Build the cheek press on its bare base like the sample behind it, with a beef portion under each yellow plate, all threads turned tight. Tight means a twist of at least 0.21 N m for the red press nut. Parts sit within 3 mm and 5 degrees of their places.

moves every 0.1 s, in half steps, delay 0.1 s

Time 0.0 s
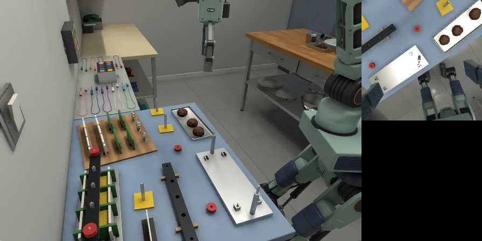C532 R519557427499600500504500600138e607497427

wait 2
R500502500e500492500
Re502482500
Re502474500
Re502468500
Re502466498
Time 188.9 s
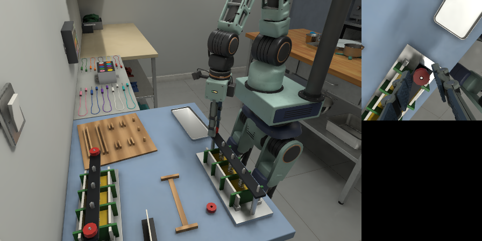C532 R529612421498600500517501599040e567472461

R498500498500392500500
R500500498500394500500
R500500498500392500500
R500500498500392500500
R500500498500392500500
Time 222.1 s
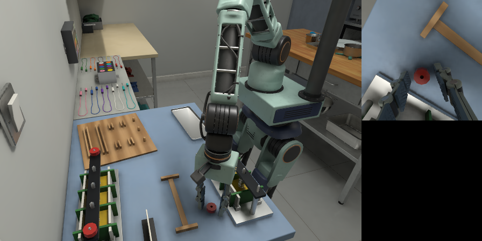C532 R523637361499600498408500539045e537503421

hold
R500500500500500500460
R500500500500500500460
R500500500500500500460
R500500500500500500461
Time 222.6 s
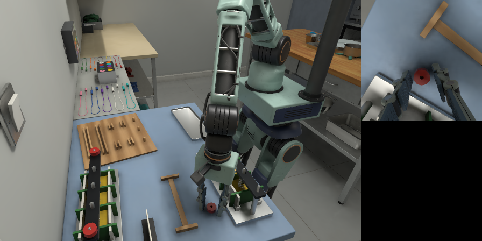C532 R523638361499600498408500539033e537504421

hold
hold
hold
hold
R500480500
R500458500500498500500
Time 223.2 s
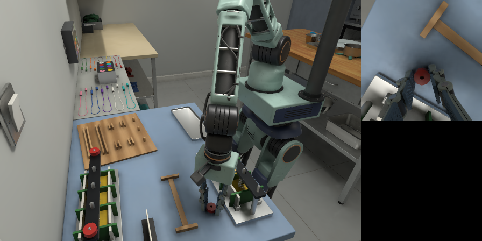C532 R523637361499600498408500539027e538503421

R504438501500492500500
R508432499500484500500
R513438496500474498500
R517454497500468498500
R517466497500464500500
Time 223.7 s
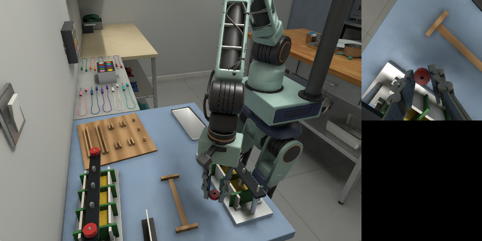C532 R524623361499600498404500528027e540496428

R519472497500464500500
R519476497502464500500
R519480497500462500500
R517482497500462500500
R517484497500464500500
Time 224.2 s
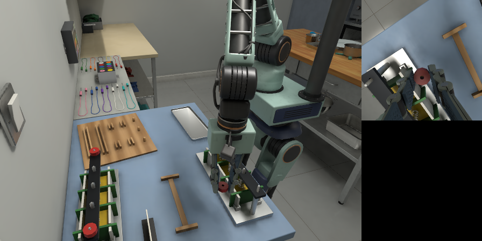C532 R530615360500600498401500490027e541492432

R519484495500464500500
R519484497500464500500
R519484497500464500500
R517484497500462498500
R517486497500464498500
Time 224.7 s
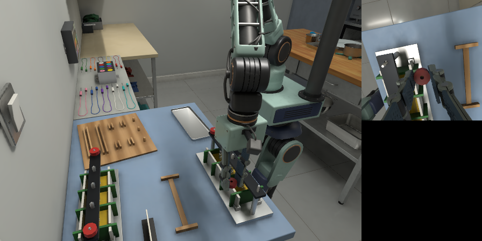C532 R534610359500600498408499460027e541491433

R519486497500464500500
R519488497500464500500
R519488497500462500500
R517488497500464500500
R518488499500464500500
